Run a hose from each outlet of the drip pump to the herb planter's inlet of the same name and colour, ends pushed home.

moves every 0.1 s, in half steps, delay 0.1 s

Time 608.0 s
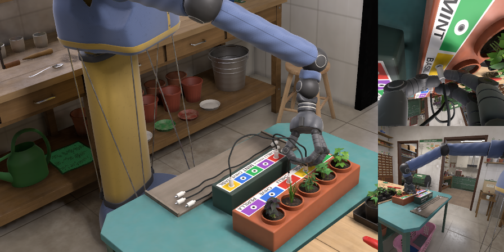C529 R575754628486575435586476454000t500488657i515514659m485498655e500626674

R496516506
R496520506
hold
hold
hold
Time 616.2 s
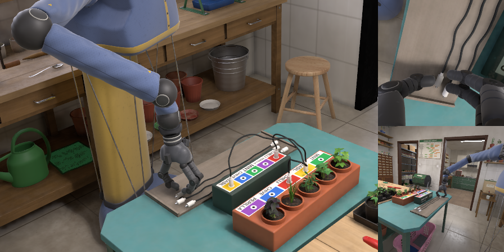C529 R473773630509599489584487447021t500477658i515521660m485521660e374629640

Re500510500
R499500503
hold
hold
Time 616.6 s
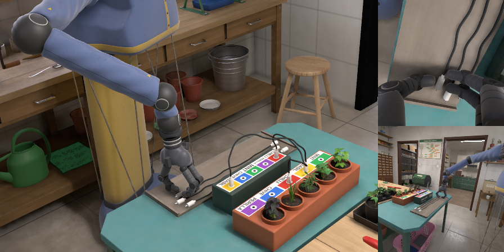C529 R473775630509599489584486447021t500477658i515521660m485521660e374630640

hold
hold
hold
R497496503
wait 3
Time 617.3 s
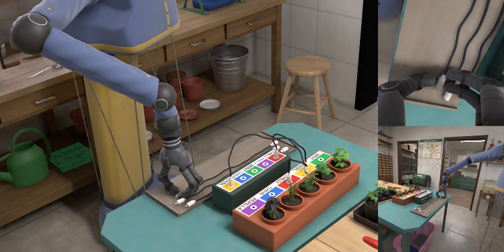C529 R473775630509599489584486447021t500477658i515521660m485521660e374630640

R501498502500498500500
Rt500504500i500496500m500496500
R501498504t500505500i500495500m500495500
Ri500495500m500495500
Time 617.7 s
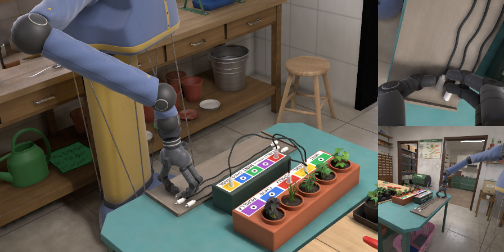C529 R473775630509599489584487448016t500480658i515519660m485518660e374630640

Rt500504500i500495500m500495500
Ri500495500m500495500
Rt500503500i500495500m500495500
Rt500503500i500495500m500495500
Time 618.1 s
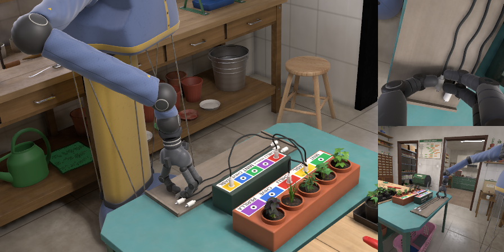C529 R473775630509599489584486448007t500483659i515513660m485513660e374630640

Rt500499500i500495500m500499500
Ri500495500
Ri500494499m500500499
Ri500494500
